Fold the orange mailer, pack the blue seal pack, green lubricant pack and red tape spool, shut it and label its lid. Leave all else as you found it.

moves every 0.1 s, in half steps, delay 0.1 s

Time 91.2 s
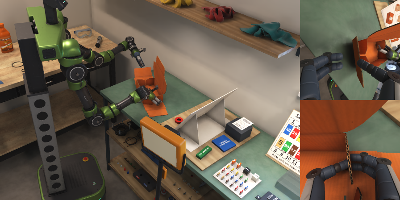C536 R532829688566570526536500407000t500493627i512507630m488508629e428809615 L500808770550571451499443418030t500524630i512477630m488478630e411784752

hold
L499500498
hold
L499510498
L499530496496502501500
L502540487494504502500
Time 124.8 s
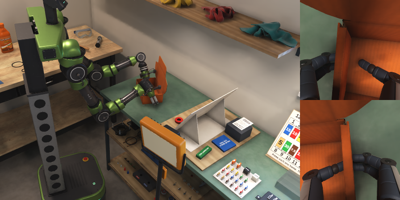C536 R525831688541591510522500403004t500490625i512511628m488511628e436806622 L512831739521596516525510404035t500527630i512474630m488474631e415795721

Rt500505500i500492497m500492497
Rt500506498i500491496m500491496
Rt500508496i500490494m500490494
R501498502t500510494i500489493m500488493
Rt500511493i500487492m500487492 Lt500508503
R501496502500500494500t500508496i500490494m500490495
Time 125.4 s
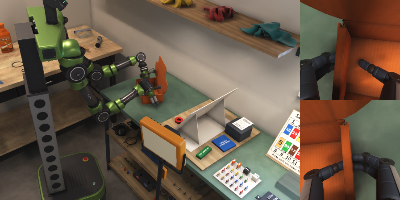C536 R525831688541591510522500403004t500490627i512511629m488511629e436806622 L512831739521596516525511404035t500527630i512474630m488474631e415795721

R500496500503500484500t500505498i500492495m500493496
R502494499506500473500t500503500i500494496m500494497
R502492499508500466500t500501500m500495497
R504494501507500464500t500500501i500496497m500496498
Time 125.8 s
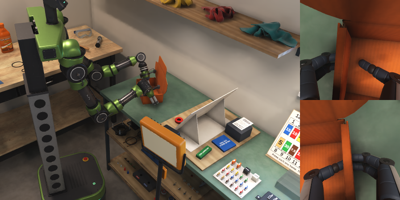C536 R526830688551585512522500403005t500489628i512511629m488511630e432808619 L512831739521596516525511404036t500527629i512474630m488474631e415795721

R504498501508500466500t500499501i500497498m500497499
R505504503507500470500m500498499
R503516501505500475500t500501499
R500526500501502479500t500503499i500496498m500496499
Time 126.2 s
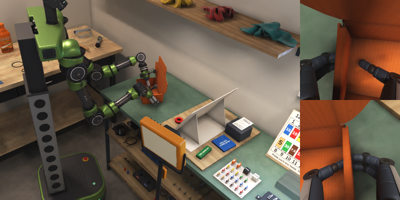C536 R527829688564575515522501403006t500487629i512510629m488511630e426809616 L512831739521596516525511404036t500527629i512474630m488474631e415795721

R498536501500502481500t500505497i500497500
R497540499498504482500m500497499
R497540499496506482500 Lt500507504
R497540499494506483500i500498499
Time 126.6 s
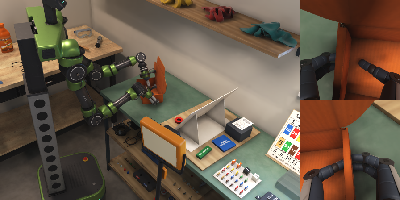C536 R528829688566574513520499402005t500488629i512510630m488510630e426809616 L512831739522596516525511404036t500527629i512474630m488474631e416795721

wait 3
R498540501
hold
hold
R498520501503500484500
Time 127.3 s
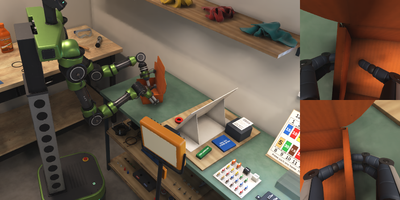C536 R528829688566574512520498402005t500488629i512510629m488510630e426810617 L512831739522596517525511404036t500527629i512474630m488474631e416795721

R501504502506496487500t500503498m500498499
R501500502508496487500t500501500i500499500m500499500
Rt500499500i500501500m500501500
R499502503504498486500t500497500i500502500m500502500
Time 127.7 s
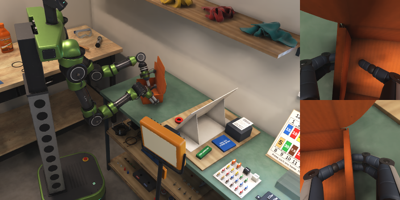C536 R528828688567573516522501403007t500487629i512511630m488512630e425810616 L512831739521596516525510404036t500527629i512474630m488474631e416795721

Rt500496500i500503499m500503499
Rt500495500i500504499m500504499
Rt500495500i500506500m500506500
R497510499
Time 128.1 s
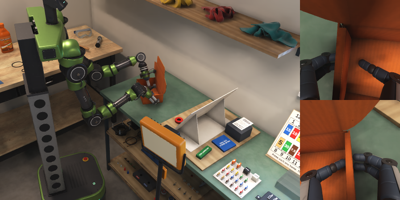C536 R528827689569570517523501403017t500482629i512516629m488516630e425810615 L512831739521596516525511404036t500527629i512474630m488474631e415795721

Ri500503501m500503501
hold
R497506499t500498500i500502500m500502500
R495488497500502500500i500502500m500502500
R491462497499502503500t500496500i500504500m500504500 L496512501
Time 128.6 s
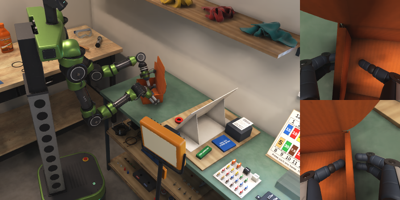C536 R528827689569570517523500403024t500479629i512520630m488520630e425810615 L512831739521596516525511404036t500527629i512474630m488474631e415795721

R481432494497500509500 L495490504501500496500
R469408489496500514500 L493462504498502486500
R452400482495500523500 L487426506495504472500
R439402474493500525500 L478396505495506459500t500503499i500503500m500503500
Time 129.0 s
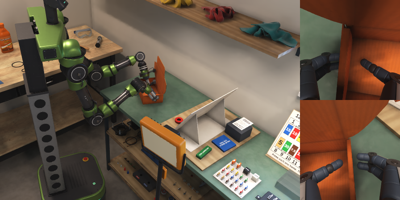C536 R524815687564575515523500403030t500476629i512523630m488523631e427809617 L512826740527595515525508403042t500534633i512474630m488474631e413796722

R448430477 L461380504497506453500t500496499i500500501m500501500
R468462485497500511500 L449384504499506452500t500499499i500501499m500502499
R487488494 L459416503501504464500t500498497i500501500m500501500
L475454502t500492497
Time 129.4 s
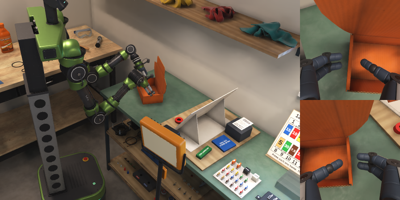C536 R517806684558580514523500403030t500476629i512523630m488523631e430808619 L505808740551585512523501403039t500532631i512476630m488476630e404802721

Lt500500499i500502500m500501500
Lt500497499i500501500
L498498501
Lt500495498i500502499m500502499
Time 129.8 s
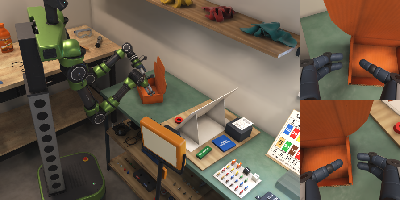C536 R518806684557581514523501403030t500476629i512523630m488523631e430808619 L505806740553584512522500403034t500528629i512477630m488477630e402802721

Lt500499500i500500501m500501500
Lt500498500i500502500m500502500
R497498499 L496498501t500498501i500499501m500499501
Lt500499500i500501500m500501500
Lt500499500i500499500m500499500
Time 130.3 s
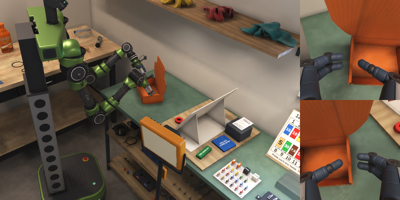C536 R518806684557581514523500403030t500476629i512523630m488523631e430808619 L505806741553584512522500403030t500525629i512478631m488478630e402802721

hold
hold
Rt500498502i500502502m500502502
Rt500487511i500513511m500512511
Rt500469517i500531517m500531517
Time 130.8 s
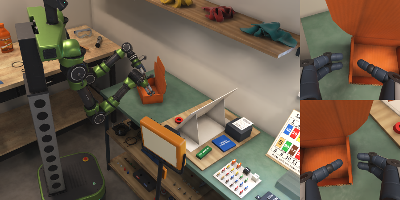C536 R518806684557581514523500403038t500472633i512527634m488527635e430808619 L504806741553584512522500403030t500524629i512477631m488477630e402802721

Rt500458513i500538513m500538513
Rt500465505i500532505m500533505
Rm500518500
Rt500491499i500512499m500512499
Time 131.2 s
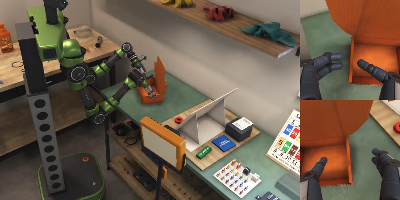C536 R518806684557581514523500403122t500428646i512567647m488568648e430808619 L504806741553584512522500403030t500524629i512477631m488477630e402802721

Rm500506499
hold
R509486476500502500500
R528464436499504498500
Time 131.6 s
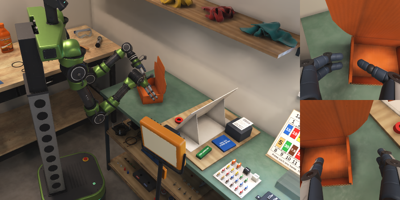C536 R518806684557581514523500403126t500425646i512574647m488574647e430808619 L504806741553584512522500403030t500524629i512477631m488477630e402802721

R547442399499506498500
R559428378499508498500
R566422371499510498500
R568420373497514499500
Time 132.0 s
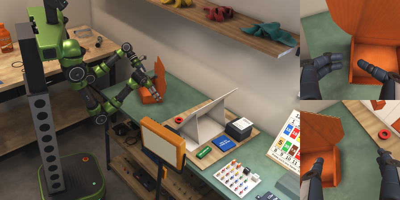C536 R527796667558580512519500402126t500425646i512574647m488574647e437807616 L504806741553584512522500403030t500524629i512477631m488477630e402802721

R569418375498516501500
R570416378496520501500
R572416380497522503500
R575416381497524503500
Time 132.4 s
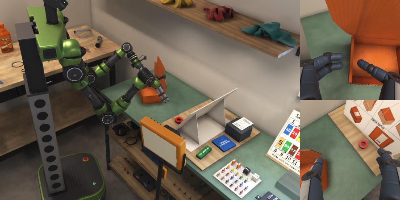C536 R538783647559581505509499400126t500425646i512574647m488574647e451801613 L504806741553584512522500403030t500524629i512477631m488477630e402802721

R577416382499524504500
R580418384500524506500
R582418383500524506500
R584420382500524506500
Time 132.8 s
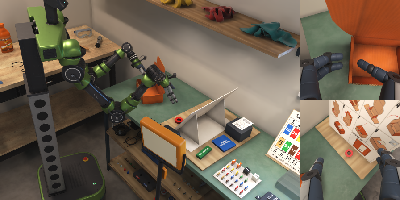C536 R552770627556583497496499400126t500425646i512574647m488574647e467791607 L505806741553584512522500403030t500524629i512477631m488477630e402802721

R584422382500524506500
R586426382500522506500
R585428380501522508500
R587430379502520508500
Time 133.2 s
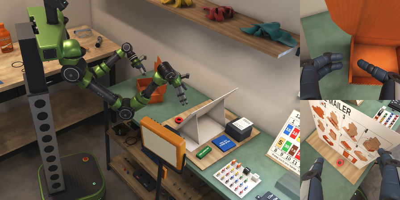C536 R566758608551585491484499401126t500425646i512574647m488574647e481777599 L505806741553584512522500403030t500524629i512477631m488477630e402802721

R586434377502518506500
R586436377502514506500
R577444387502512506500
R563454404501510504500
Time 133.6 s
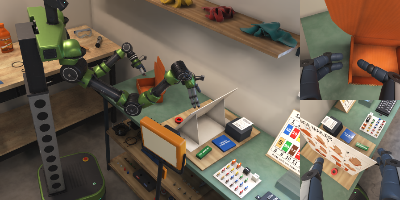C536 R581748588546588488475500403126t500425646i512574647m488574647e490760588 L505806741553584513522500403030t500524629i512477631m488477630e402802721

R544468433503506501500
R522482465
hold
hold
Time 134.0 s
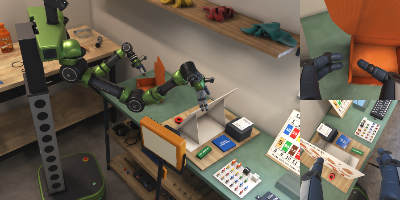C536 R587744579545588488472501404126t500425646i512574647m488574647e493752584 L505806741553584513522500403030t500524629i512477631m488477630e402802721

hold
R496498501
hold
hold
R496496501
R497496503
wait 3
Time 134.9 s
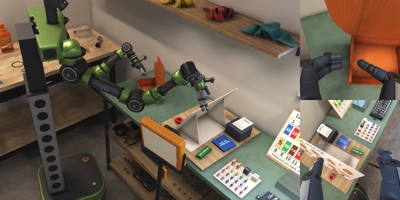C536 R587744580545588487472501404126t500425646i512574647m488574647e493752584 L505806741553584513522500403030t500524629i512477631m488477630e402802721

L503526497499500504500t500496500i500504500m500504500
L509552495498498507500
L515574495497498509500t500500501i500501500m500501500
L516578497t500498499i500502499m500502499
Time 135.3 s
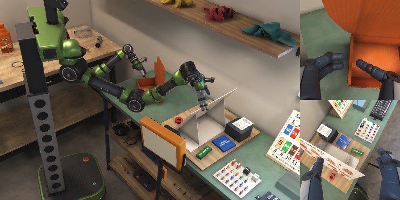C536 R587744580545588487472501404126t500425646i512574647m488574647e493752584 L506812740550586512523500403024t500522629i512480631m488480630e402803721

L513566500499500504500t500497500i500503500m500503500
L506550500t500499500i500501500m500501500
L501528502t500497499i500502500m500502500
L498512501t500496500i500505500m500504500
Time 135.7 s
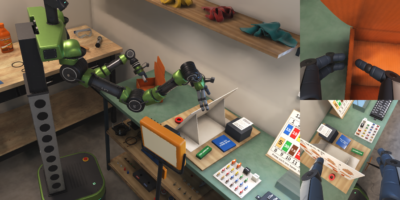C536 R587744580545588487472501404126t500425646i512574647m488574647e493752584 L508822740549587512523500403021t500520629i512482630m488482630e401803720

hold
Lt500496501i500505500m500504500
Lt500496500i500505500m500504500
Lt500496500i500505500m500504500
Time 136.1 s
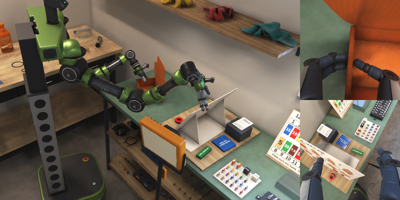C536 R587744580545588487472501404126t500425646i512574647m488574647e493752584 L508822740549587512523500403010t500514629i512488631m488487630e401803720

Lt500495500i500505500m500504500
Lt500501500i500499500m500505500
Lt500499499i500502499m500501500
Lt500496497i500504497m500502498
Lt500492496i500506497m500503498
L494498502t500493496m500504498
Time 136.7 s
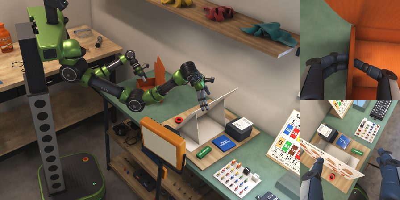C536 R587744580545588487472501404126t500425646i512574647m488574647e493752584 L508822740549587512523500403006t500513629i512490630m488490630e401803720

L481498500500494500500m500504498
L461498498500486500500
L434498496500476500500
L412498495499470498500
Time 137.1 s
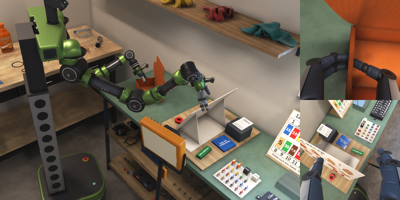C536 R587744580545588487472501404126t500425646i512574647m488574647e493752584 L505822740548587514527500404005t500512629i512490630m488490630e397805718

L398498495499464498500
R490496503497502499500t500501500i500499500 L393498495500462500500
R465494507485508492500t500505501i500496501m500497501 L393498495500460500500
R435490515470514485500t500501500i500499500m500499500 L395498494500462500500
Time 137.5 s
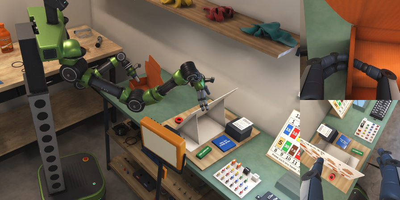C536 R586744579545588487472500404126t500425646i512573647m488574647e493753584 L489822739545587523546500411005t500512629i512490630m488490630e381810712

R411488518459518478500t500504501i500497501m500497501 L408498496500466500500
R399484520453522473500t500498499i500501499m500500499 L428498498500474500500t500495497i500504498m500503498
R397486521453522473500 L454498500500484500500t500498499i500501499m500501499
R399488520453524473500t500498499 L477496499t500501500i500499500m500499500
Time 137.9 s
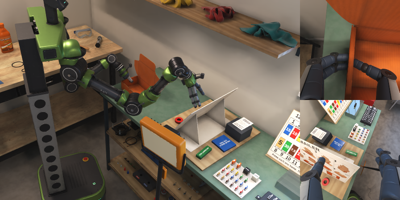C536 R573742582554576464462484409126t500428646i512571647m488571647e486769594 L475822738540587531561500421005t500512629i512490630m488489630e369812707

R413490516459520478500i500501500m500501500 L489476497t500502500i500498500m500498500
R430490512467516483500 L491452497t500501500i500499500m500499500
R454492507480510490500 L482428495t500501500i500499500m500499500
R476494504490506495500 L473420494t500506500i500493500m500494500
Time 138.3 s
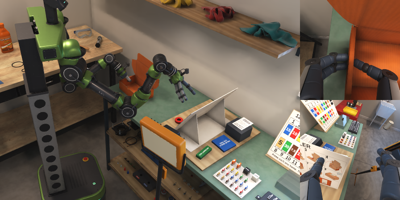C536 R560740584557559444450471418126t500426646i512573647m488573647e479779602 L473818738539586532562500422009t500514629i512488631m488488630e370812707

L476440497501500497500t500510500i500489500m500490500
L481462506504500494500
L462468525509500489500
L440460541512500486500
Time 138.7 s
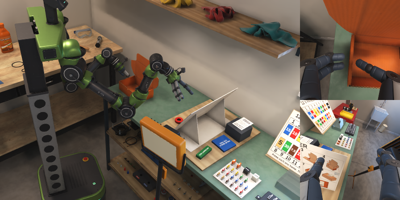C536 R559740584557557441448469420126t500426646i512573647m488573647e479779603 L469808738541585533562500422027t500523629i512478631m488479630e370812708

L440464536
Lm500499500
hold
hold
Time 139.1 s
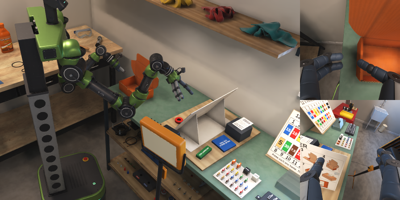C536 R558740584557557441448469420126t500426646i512573647m488573647e479779603 L461803743546581536562500422030t500524629i512477631m488477630e365812706

L498500501
hold
hold
hold
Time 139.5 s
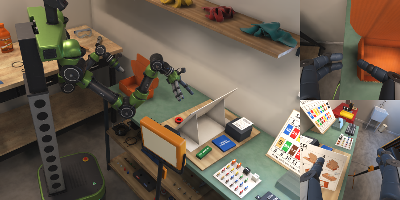C536 R559740584557557441448469420126t500426646i512573647m488573647e479779603 L461803743545581537562500422030t500524629i512477631m488477630e365812706

R496498499 L496500501
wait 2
Lt500502502i500498502m500498502
Lt500513512i500488511m500488511
Lt500532518i500469517m500469517
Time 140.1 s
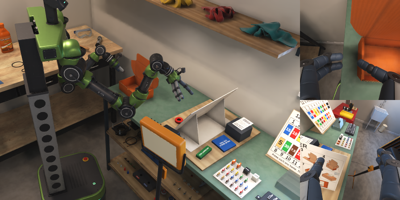C536 R559740584557557441448469420126t500426646i512573647m488573647e479779603 L461803743545581537562500422033t500526631i512476632m488476632e365812706

Lt500542513i500462513m500462513
Lt500535504i500467505m500467505
Li500482500m500482500
Lt500509499i500488499m500488499
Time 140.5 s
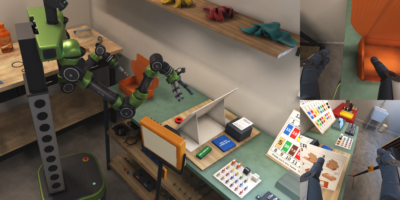C536 R559740584557557441448469420126t500426646i512573647m488573647e479779603 L461803743545581537562500422119t500570646i512434648m488434648e365812706

Li500494499m500494499
hold
B501497504
B503489516
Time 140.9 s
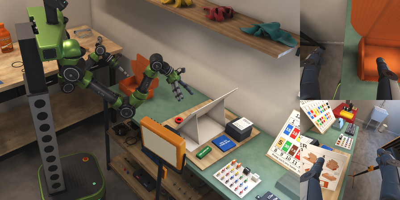C536 R559740584557557441448469420126t500426646i512573647m488573647e479779603 L461803743545581537562500422126t500576646i512426647m488426647e365812705

B507477532
L501498497 B511465548
B514456560
B517451568
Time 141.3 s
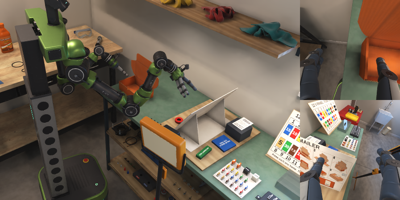C536 R571739596563557447457469415126t500426646i512573647m488573647e493779607 L457803745542581541570500429126t500575646i512426647m488426647e367812695

B518449571
B517451569
B514457562
B512465551
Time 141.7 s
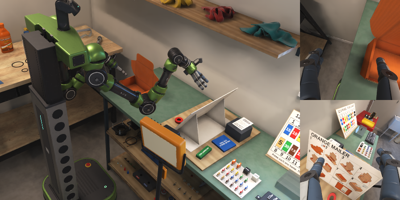C536 R593740621572557461475469408126t500426646i512573647m488573647e513779617 L452803744532581549583501444126t500575646i512426647m488426647e372812679

B508475536
B504487518
hold
hold
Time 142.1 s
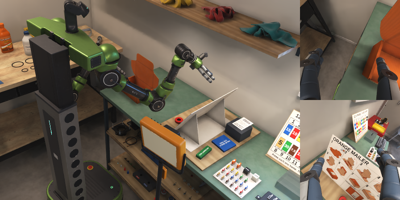C536 R601740635575557467483469406126t500426646i512573647m488573647e519779622 L450803745528581551588500452126t500575646i512426647m488426647e375812674

hold
hold
hold
hold
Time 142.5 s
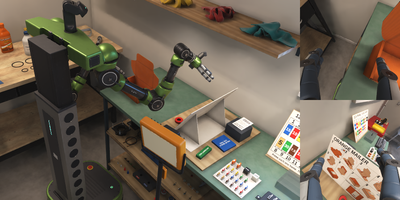C536 R600740635575557467482469406126t500426646i512573647m488573647e519779622 L449803745528581551588500452126t500575646i512426647m488426647e375812674

hold
hold
R488526464499510485500 L493498504t500498500i500502500m500502500
R486550425503518476500 L490500509t500490500i500510500m500510500
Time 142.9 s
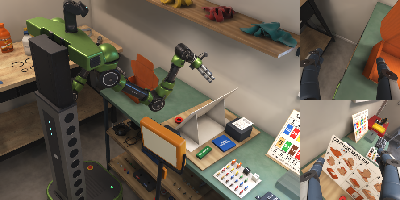C536 R600740634575557467482469406126t500426646i512573647m488573647e518780621 L449803745528581551587500452126t500575646i512426647m488426647e375812674

R500552384516522478500 L487500513t500488500i500511500m500512500
R522526360535520491500 L487498513t500490499i500510499m500511499
R547500354545510509500 L490498508t500491499i500510499m500511499
R562492354545498521500 Lt500490500i500511500m500511500
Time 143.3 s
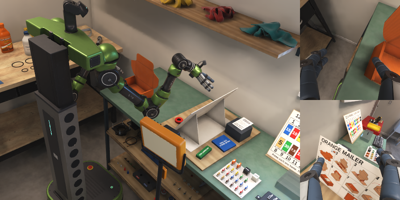C536 R601747617577554465470482407126t500426646i512573647m488573647e514788607 L447803747528581551587500452105t500562646i512439647m488440647e375812674

R569496356535482531500 Lt500489500i500512500m500513500
R567508356524470534500 Lt500489500i500512500m500513500
R564532361511458534500 Lt500490500i500512500m500512500
R560556373504450530500 Lt500489500i500512500m500512500
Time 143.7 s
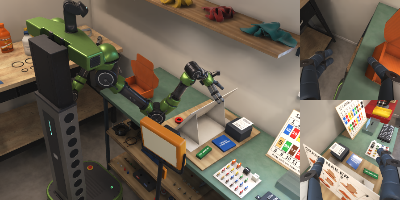C536 R613748594568571483480495402126t500426646i512573647m488572647e525778587 L447803747528581551587500452077t500549646i512454647m488456646e375812674

R555588396499444521500 Lt500489500i500512500m500512500
R547610419496440514500 Lt500489500i500512500m500512500
R540632447496440508500 Lt500488500i500512500m500512500
R530642469499442503500 Lt500488500i500506500m500505500
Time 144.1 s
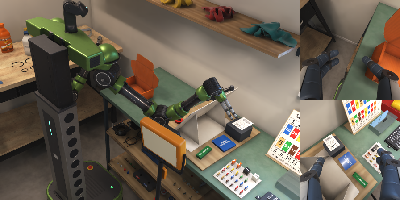C536 R622763578561579502512494401126t500426646i512573647m488573647e527773575 L447803747528581551587500452050t500536646i512468647m488470647e375812674

R518650492499444498500 Lt500494500i500505500m500505500
R506652506501448496500 Lt500498499i500501500m500501500
R494652521502450493500 Lt500496498i500505499m500504499
R486646530504454492500 Lt500497500i500503500m500501500
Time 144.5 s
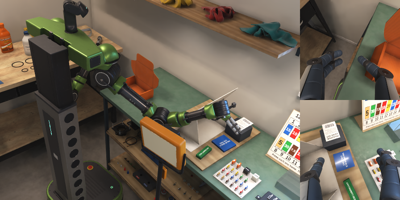C536 R626787576557579521542493410126t500426646i512573647m488573647e524775572 L447803747528581551587500452036t500528645i512473647m488475646e375812674

R483624531504460492500 Lt500496499i500503499m500502499
R482596529503470495500 Lt500493498i500505499m500505499
R485556519501482497500 Lt500500501i500500501m500500501
Li500499501
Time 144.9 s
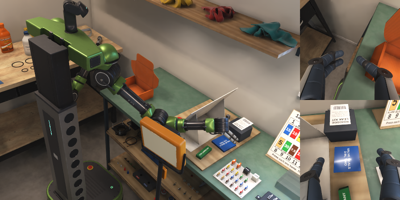C536 R624807581554577535560493421126t500426646i512573647m488572647e522777573 L447803747528581551587500452026t500521644i512478646m488479645e375812674

hold
R496500501 Li500499500m500499500
Lt500501500
hold
hold
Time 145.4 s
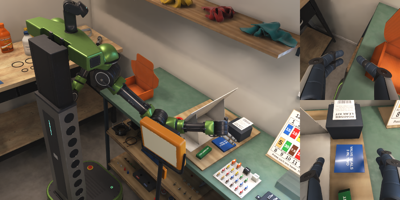C536 R623810582553577536562493422126t500426646i512573647m488573647e522778573 L447803747528581551587500452032t500525646i512476647m488476647e375812674

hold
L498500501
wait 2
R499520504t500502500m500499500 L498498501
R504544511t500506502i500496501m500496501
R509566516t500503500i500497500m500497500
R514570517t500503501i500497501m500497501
